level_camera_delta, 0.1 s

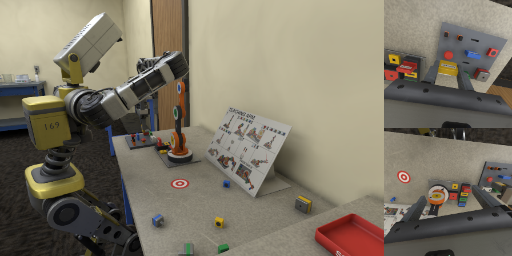R -213 227 1057, 0 100 0, -67 0 74, 110. L -300 385 1282, 0 100 0, -41 0 91, 41. Base. Camera 1242, 0 29 96, 100 1 0

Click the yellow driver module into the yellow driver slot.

R500500500500500500500 L557495474500500500490 B500500500
